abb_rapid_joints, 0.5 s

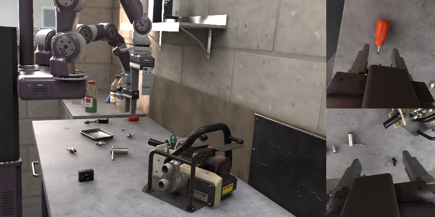R joints 26 -1 18 131 0 31 -26, 288 -296 1197, 0 0 -100, 0 -100 0, 94. L joints 22 77 -5 73 0 36 -11, 523 380 964, -1 0 -100, 20 -98 0, 50. Torso joints 912. Base. Camera -224 -1491 1394, 44 87 -20, 89 -44 5
T_ROB_R: MoveAbsJ [25.5,-0.5,18.5,130.8,0.1,31.3,-25.6], vmax, fine, tool0;
T_ROB_R: g_MoveTo 94.0;
T_ROB_L: MoveAbsJ [22.4,76.8,-5.4,73.2,-0.2,35.7,-10.6], vmax, fine, tool0;
T_ROB_L: g_MoveTo 49.9;
Set_torso [911.5];
Set_base [0.0,0.0,0.0];

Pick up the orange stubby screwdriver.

T_ROB_L: MoveAbsJ [22.5,84.5,-5.4,65.4,-0.2,35.7,-10.7], vmax, fine, tool0;
Set_base [0.1,0.0,0.0];
